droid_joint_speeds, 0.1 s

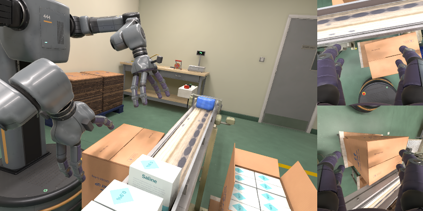R joints 81 75 -108 78 -48 66 78, 593 -377 729, 3 57 -82, 4 82 57, 151, tips 22 -87 176, 22 88 176, -22 88 176, -22 -87 176. L joints 104 18 -112 99 75 -63 160, 697 -95 844, 42 -9 -91, -30 -95 -5, 151, tips 22 88 176, 22 -88 176, -22 -88 176, -22 88 176. Torso joints 509. Camera 886 -823 1031, -21 94 -28, 96 25 12

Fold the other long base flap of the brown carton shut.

done
